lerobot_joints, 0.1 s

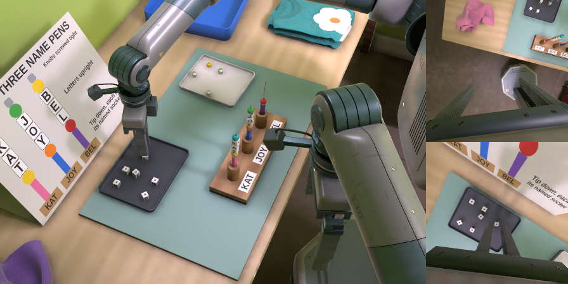R joints 98 15 -111 72 -76 75 -127, 710 -73 61, -1 0 -100, 1 -100 0, 22. L joints 132 62 -94 133 127 -101 73, 364 300 332, 0 0 -100, 0 -100 0, 128. Torso joints 624. Base. Camera 513 771 1098, 2 -64 -77, -100 -3 0
{"right_j1.pos": 97.7, "right_j2.pos": 14.7, "right_j3.pos": -110.9, "right_j4.pos": 71.7, "right_j5.pos": -76.3, "right_j6.pos": 75.0, "right_j7.pos": -126.8, "right_grip.pos": 18, "left_j1.pos": 132.0, "left_j2.pos": 62.5, "left_j3.pos": -93.7, "left_j4.pos": 132.8, "left_j5.pos": 127.3, "left_j6.pos": -100.9, "left_j7.pos": 73.5, "left_grip.pos": 100, "t1.pos": 623.9, "forward.pos": 0.0, "left.pos": 0.0, "turn_left.pos": 0.0}

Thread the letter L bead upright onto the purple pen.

{"right_j1.pos": 97.4, "right_j2.pos": 14.6, "right_j3.pos": -111.0, "right_j4.pos": 71.9, "right_j5.pos": -76.9, "right_j6.pos": 74.3, "right_j7.pos": -126.4, "right_grip.pos": 18, "left_j1.pos": 131.9, "left_j2.pos": 62.5, "left_j3.pos": -93.7, "left_j4.pos": 132.8, "left_j5.pos": 127.3, "left_j6.pos": -100.9, "left_j7.pos": 73.4, "left_grip.pos": 100, "t1.pos": 623.9, "forward.pos": 0.0, "left.pos": 0.1, "turn_left.pos": 0.0}
